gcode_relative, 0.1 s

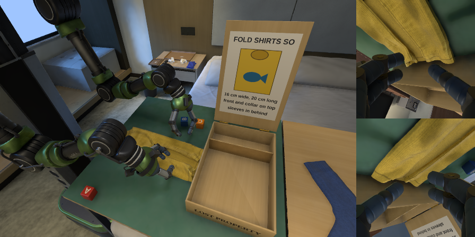R 616 -53 92, 22 62 -75, -73 62 30, 30, tips 0 -24 146, 12 23 146, -12 23 146. L 622 97 91, 25 -60 -76, 71 65 -28, 31, tips 0 25 145, 12 -23 147, -12 -24 146. Base. Camera 816 -364 607, -31 68 -66, 93 36 -7

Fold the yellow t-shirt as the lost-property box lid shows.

T1 G91 G1 X1.4 Y1.0 Z-3.7 A-2.2 B0.0 C2.4 S30.1
T2 G91 G1 X1.2 Y-0.5 Z-3.5 A2.2 B-0.2 C-2.9 S30.2
